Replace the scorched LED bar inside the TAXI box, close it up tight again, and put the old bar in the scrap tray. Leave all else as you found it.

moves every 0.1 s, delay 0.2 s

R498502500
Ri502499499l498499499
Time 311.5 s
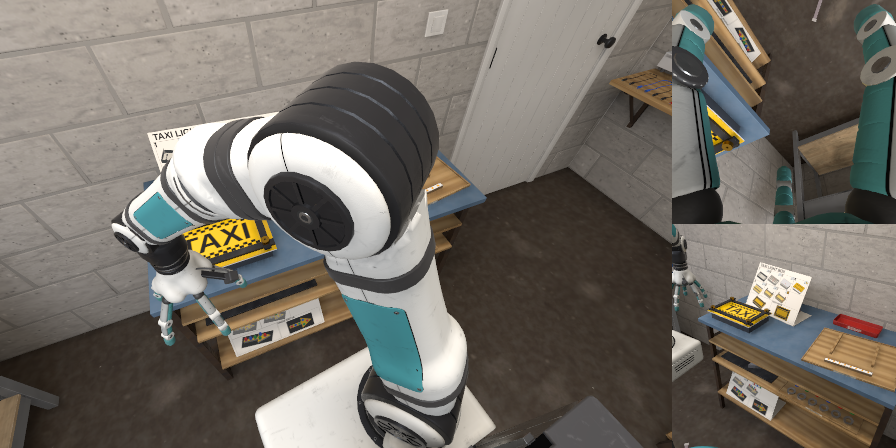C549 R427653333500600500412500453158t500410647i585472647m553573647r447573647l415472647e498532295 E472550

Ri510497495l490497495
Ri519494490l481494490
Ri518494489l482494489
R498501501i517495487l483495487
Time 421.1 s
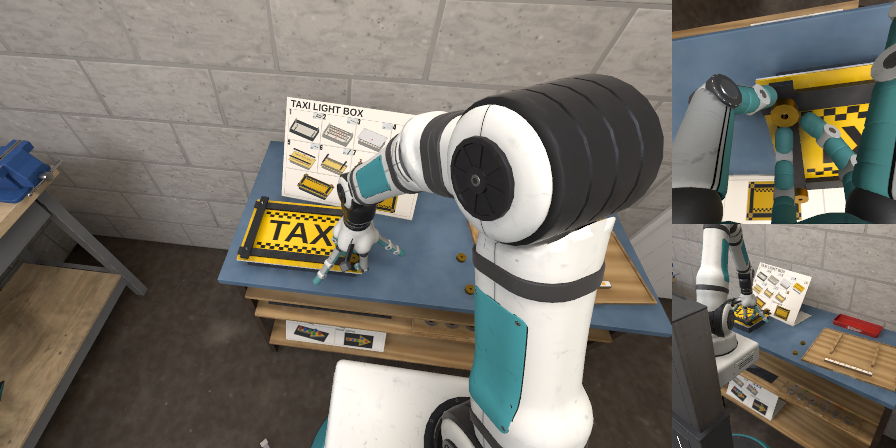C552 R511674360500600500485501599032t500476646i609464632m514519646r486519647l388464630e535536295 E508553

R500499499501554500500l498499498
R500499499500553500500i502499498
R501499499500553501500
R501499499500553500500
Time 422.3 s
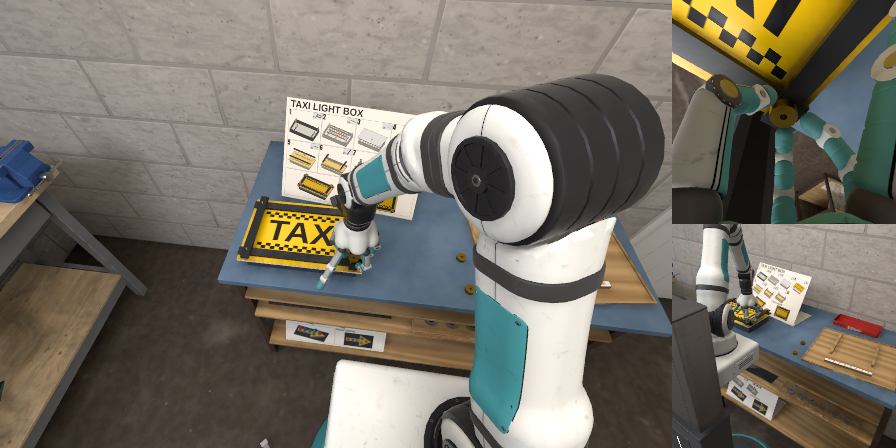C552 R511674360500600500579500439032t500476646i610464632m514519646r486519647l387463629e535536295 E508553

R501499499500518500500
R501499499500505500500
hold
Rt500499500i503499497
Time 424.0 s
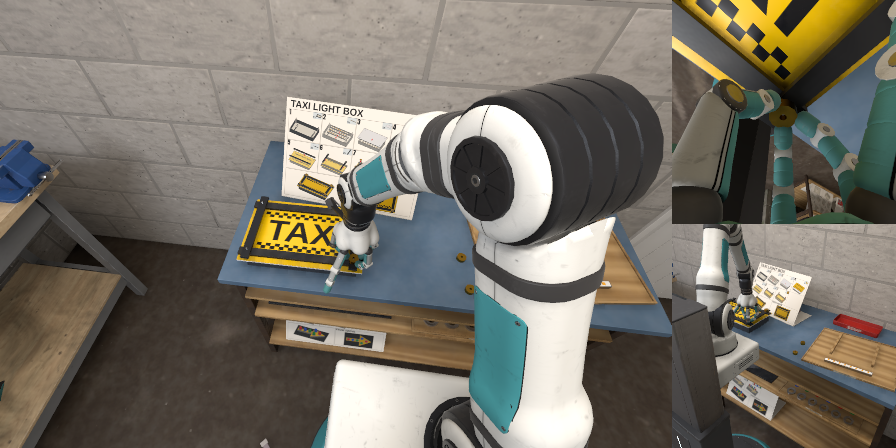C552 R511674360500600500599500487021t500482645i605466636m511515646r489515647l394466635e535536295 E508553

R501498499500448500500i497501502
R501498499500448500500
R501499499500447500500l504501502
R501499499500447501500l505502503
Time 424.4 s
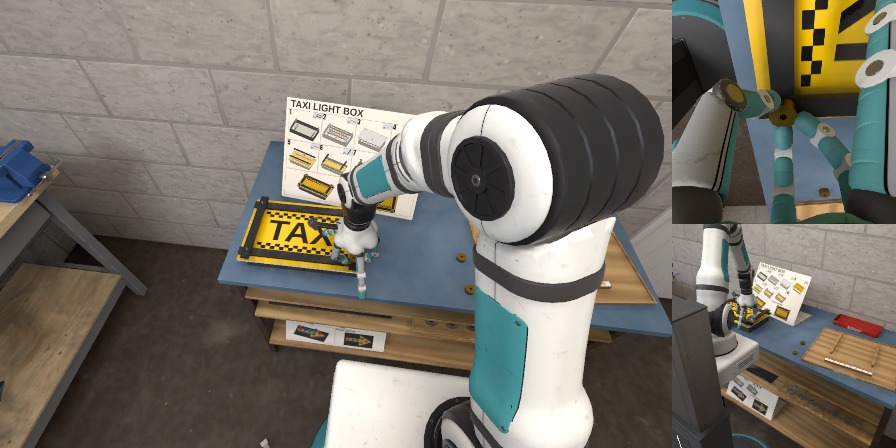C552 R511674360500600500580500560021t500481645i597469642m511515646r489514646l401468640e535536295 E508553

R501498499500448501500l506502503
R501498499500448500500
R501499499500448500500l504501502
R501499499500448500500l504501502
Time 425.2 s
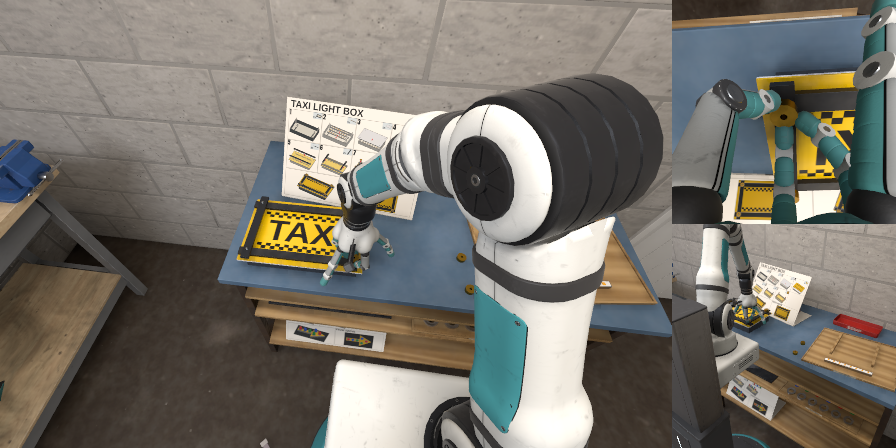C552 R511674360500600499442501581021t500481645i597469642m511515646r490515646l410471645e535536295 E508553

R502498499500448501500
R502498499500448501500
R501499499501448500500
R501499499501448500500
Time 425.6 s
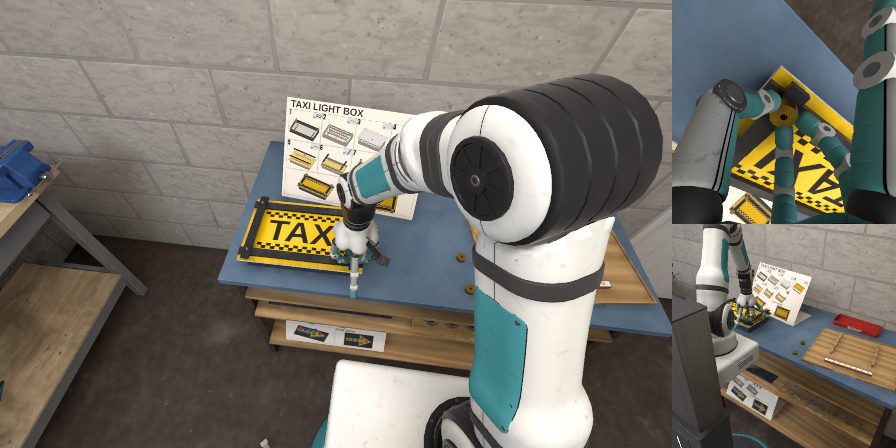C552 R511674360500600499401500517021t500482645i596469642m511515646r490515646l411471645e535536295 E508553

R501498499500448500500
R501498500500448500500
R501499500500447500500
R501499499500447500500
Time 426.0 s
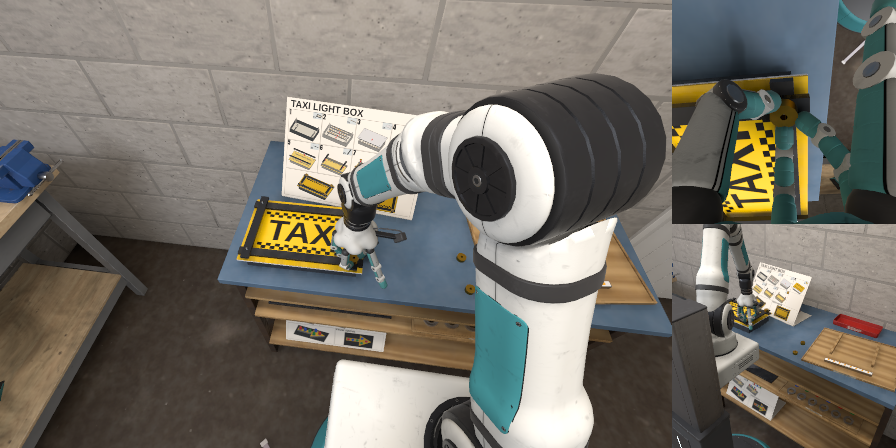C552 R511674360500600500417500444021t500482645i596469642m511515646r490515646l411471645e535536295 E508553

R501498499501448500500
R501498500501448500500
R501499500500454500500
R501499499500473500500
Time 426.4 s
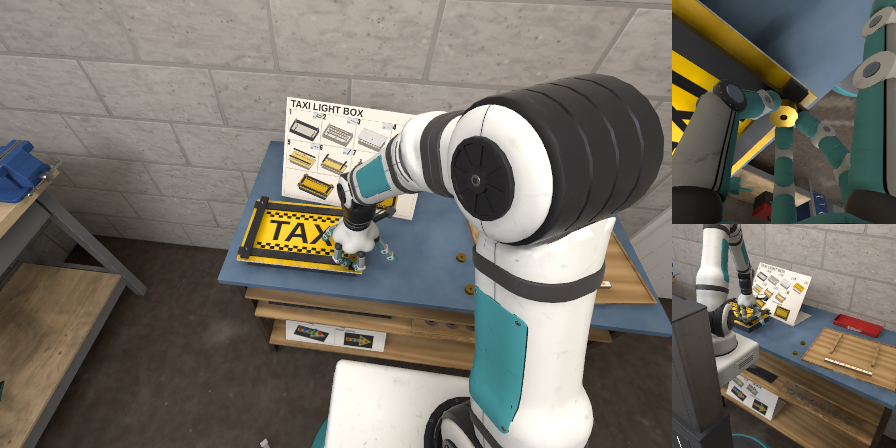C552 R511674360500600500481500402021t500482645i596469642m511515646r489515646l411471645e535536295 E508553

hold
hold
R501499499500502500500t500509496m494492495r506492495
R500499499500507500500t500504498i501500499m497496498r503496498
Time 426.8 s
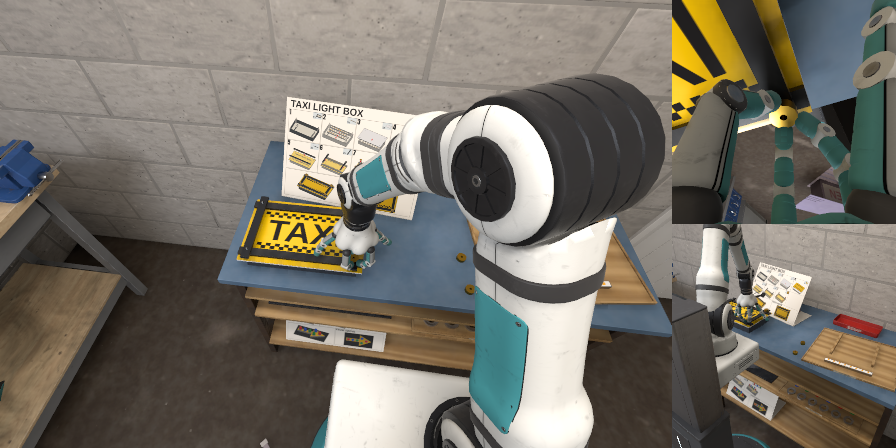C552 R511674360500600500514500401021t500482645i596469642m511515646r489515646l411471645e535536295 E508553

R500499499500525500500t500500499i501500500m500501500r499500500
R501499500500543500500t500499500m500501500r499500500
R501499500500552500500i502499499m500501500r499500500
R501499499500554500500t500499500r499500500
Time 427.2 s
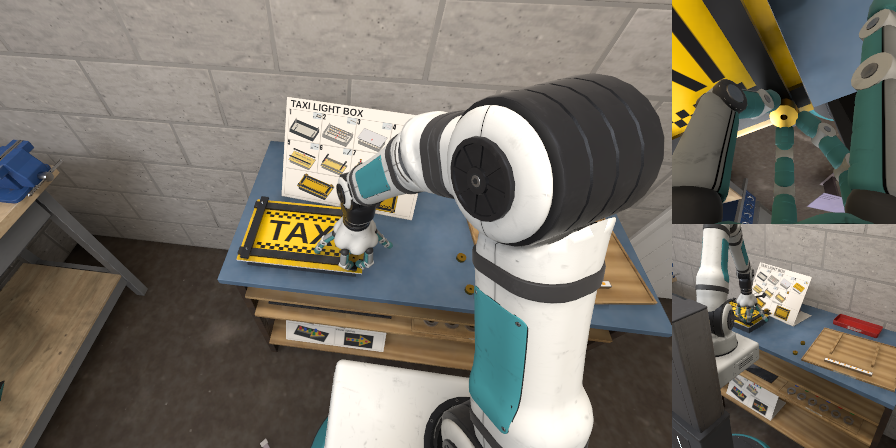C552 R511674360500600500489500401023t500481645i595469643m512516647r489516647l411471645e535536295 E508553

R501499499501554500500t500498500i502499499m501502499r498501499l497499499
R501499499501553500500t500497500m501503499r498502499
R500499499500553500500t500499500m501502500r498502499
R500499499500554500500i503499498r499502500l497499498
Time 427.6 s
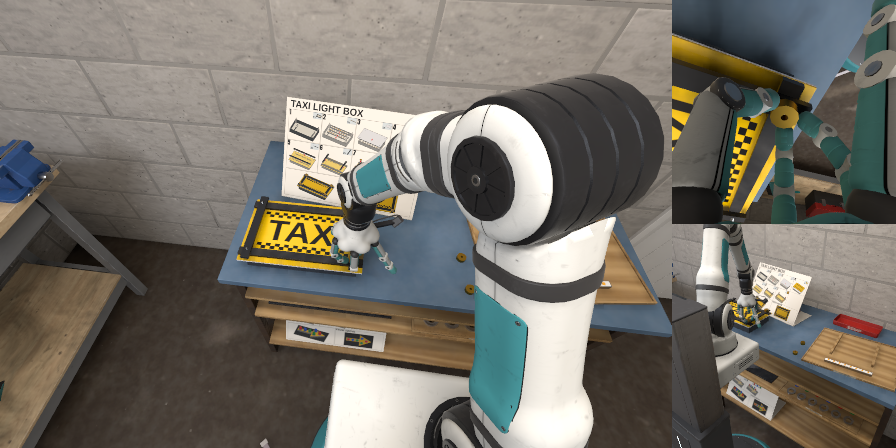C552 R511674360500600500422500438027t500479646i597468642m513517646r487517647l409470645e535536295 E508553

R501499499500554500500t500499500i508497494l490497493
R501499498500553500500t500499501l488496492
R501499498500553500500t500498501m501500500l487496491
R501499499500553500500i505499496l489496491
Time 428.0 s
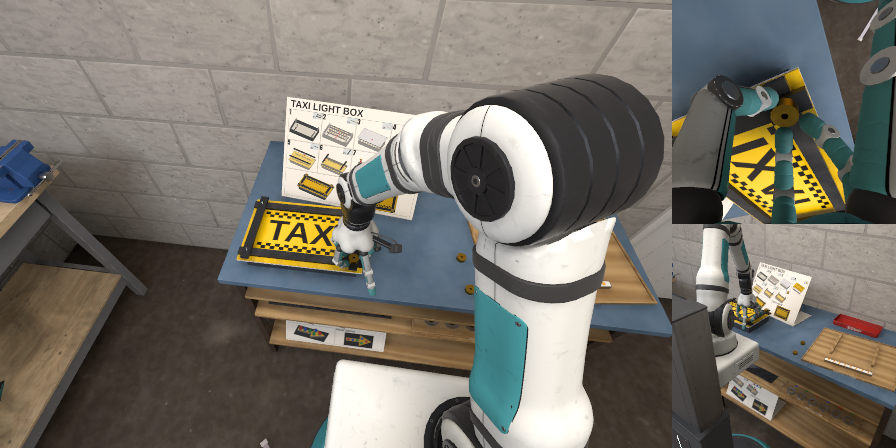C552 R511674360500600500401500513030t500478646i603466638m513519646r486519646l402468641e535536295 E508553

R501499499500553500500i504499496l492497493
R501499499500554500500i504499496
R501499499500554500500i504499497l497499498
R501499499500553500500i503499497
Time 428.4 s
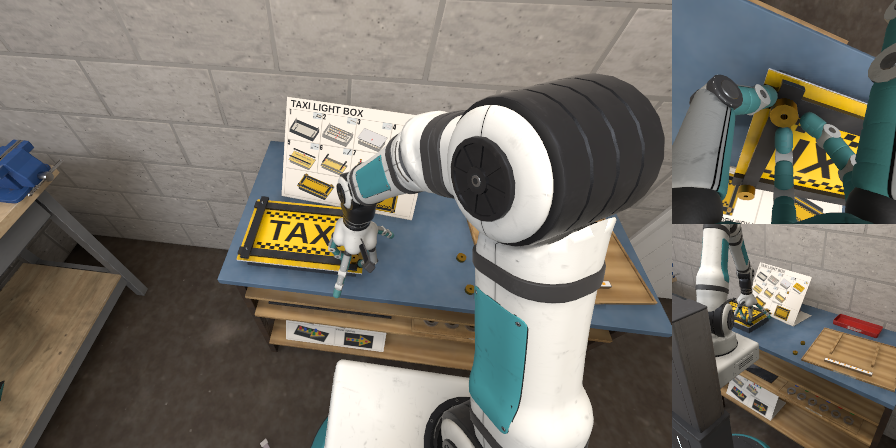C552 R511674360500600500439500579031t500476646i607465634m514519646r486519646l390464631e535536295 E508553

R501499499500553500500i504499497
R501499499501553500500i504499496
R501499499501554500500
R500499499500554500500i502499498
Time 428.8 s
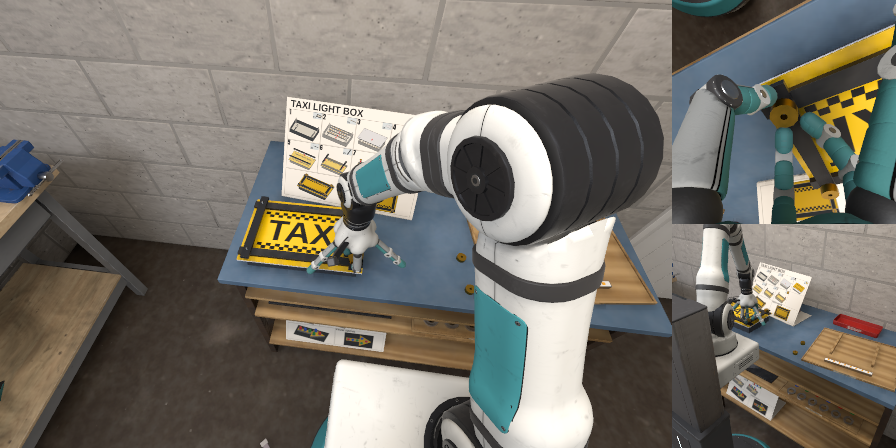C552 R511674360500600499514501599031t500476646i610465632m514519646r486519646l387463629e535536295 E508553

R500499499500553500500
R501499499500553500500
R501499499501553500500
R501499499501553500500
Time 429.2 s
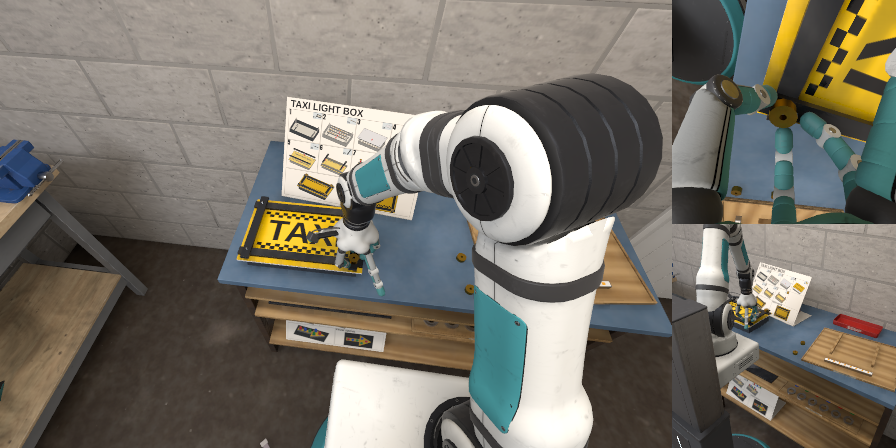C552 R511674360500600500580500560031t500476646i613463629m514519646r486519646l387463629e535536295 E508553

R501499498500553500500
R501499499500554501500
R501499499500554500500
R501499499500553500500
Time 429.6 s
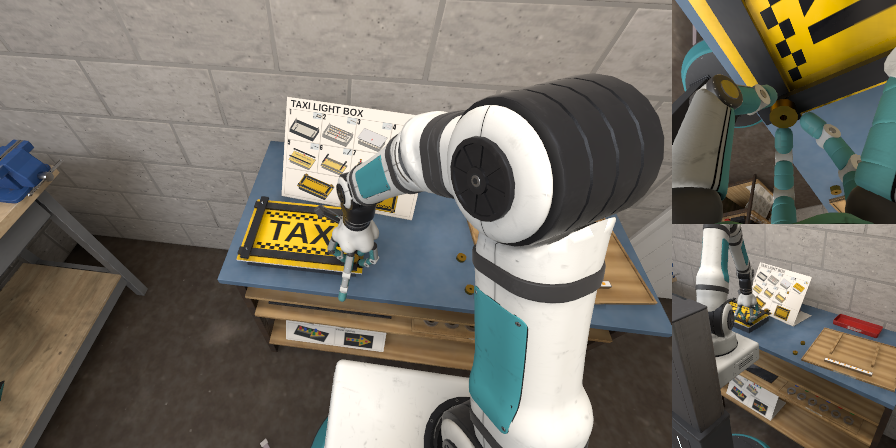C552 R511674360500600500599500485031t500476646i613463629m514519646r486519646l387463629e535536295 E508553

R500499499500553500500
R501499499500540500500
R501499499500518500500
hold
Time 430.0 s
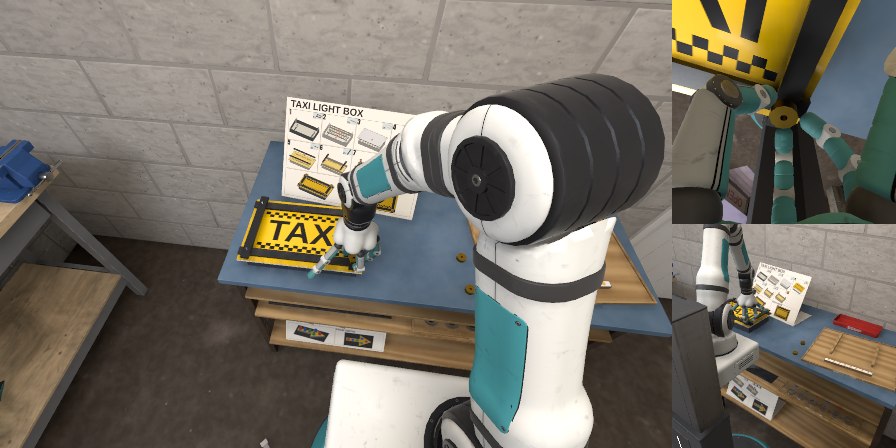C552 R511674360500600499560500420031t500476646i613463629m514519646r486519646l387463629e535536295 E508553

hold
Rt500502500m499499500r501499500
R501499499501499500500t500505500m497497500r502497500
R501499499501498500500
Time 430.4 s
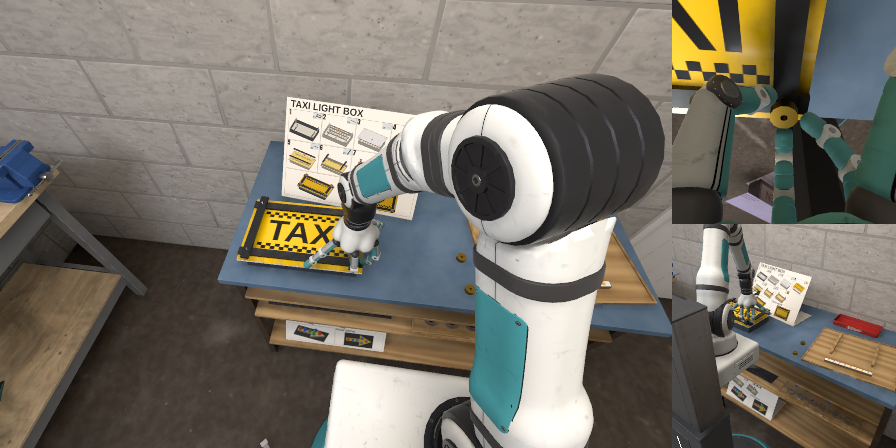C552 R511674360500600499553500416031t500477646i613463629m514519646r486519646l387463629e535536295 E508553

R500499498500496500500t500505500m497496500r503497500
R500499498500490500500m497496500r503496500
R501499499500482500500t500502499m499499499r501499499
R501499499500468500500t500507496i497501503m496495496r503496497l502501502
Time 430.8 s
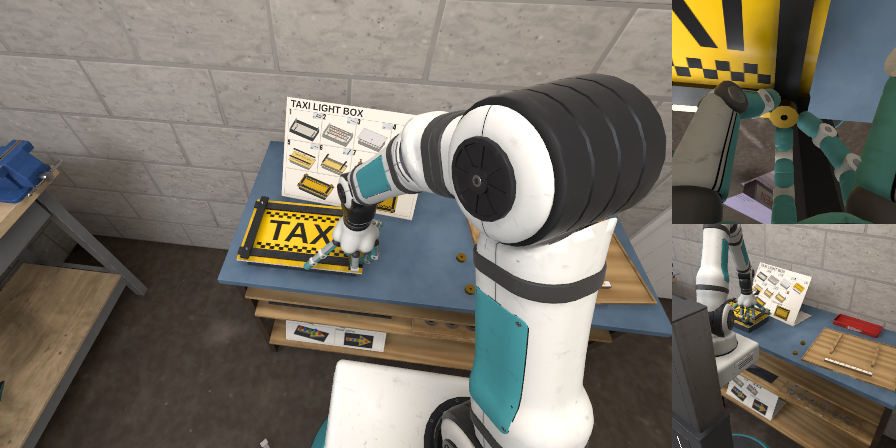C552 R511674360500600500560500420023t500481647i613463629m512516647r488516647l387463629e535536295 E508553

R501500499500455500500t500511493i494502505m495492494r506493495l505502505
R501499499500449500500t500513492i494502505m494490494r507492494l507503506
R501498499500448500500t500512494i494502505l507502506
R501498499500448500500i494502505m495491495r507493495l506502505
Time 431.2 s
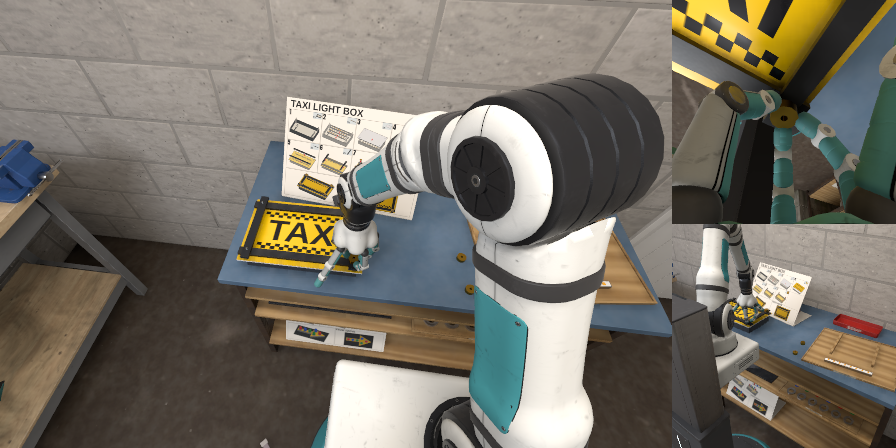C552 R511674360500600500594500467021t500482646i608465634m511516646r488515646l392465633e535536295 E508553

R501498499500448501500i494502505l506502505
R501498499500448501500i494502504
R501498499500448500500i494502504
R501498500500448500500
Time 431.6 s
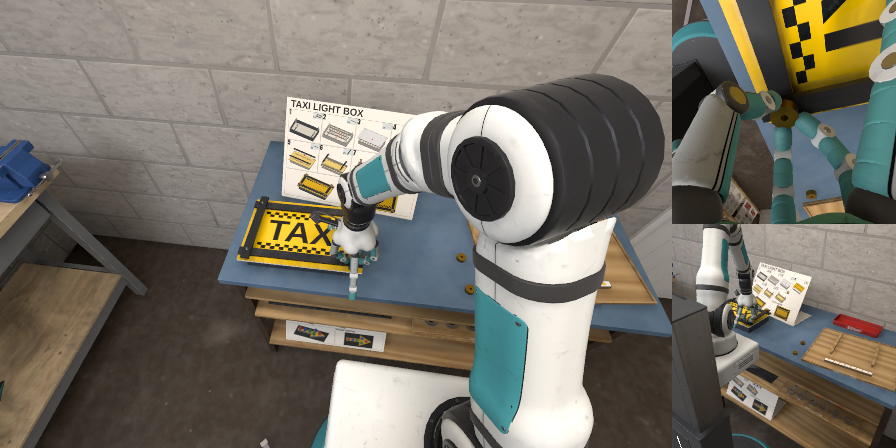C552 R511674359500600500591500542021t500482646i601467639m511516646r488515646l399467639e535536295 E508553

R501499500500448500500t500512493i495502503r508494495
R501499500501448500500
R501498499501448500500
R501498500500448500500i497501501
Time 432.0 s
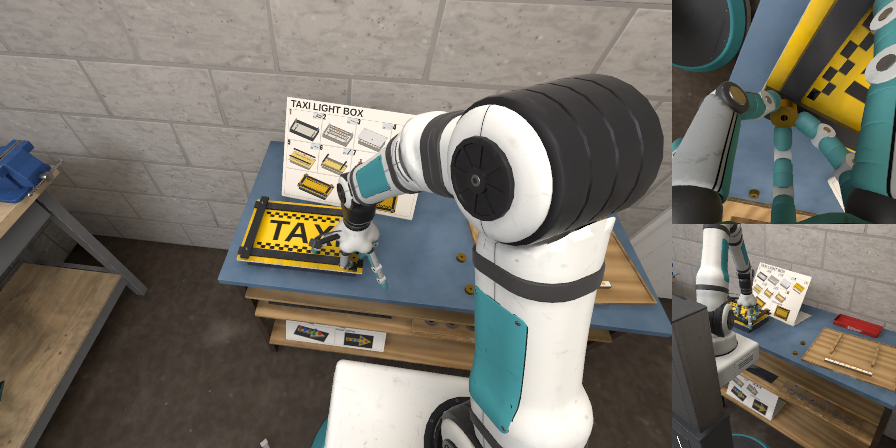C552 R511674360500600500536500593021t500482646i595469643m511515646r488515645l400467640e535536295 E508553

R501499500500447500500
R500498500500447500500i497501501r507494496
R500498500500448500500i497501501
R500498500500448500500
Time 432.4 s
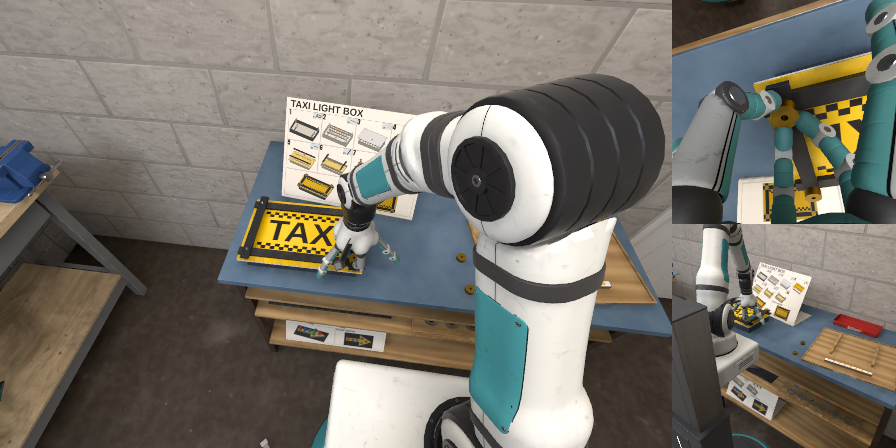C552 R511674360500600500460500591021t500482646i592471644m511515646r489515645l400467640e535536295 E508553

R500498499500448501500
R500498499500448501500
R500498499500448500500
R500499499501448500500
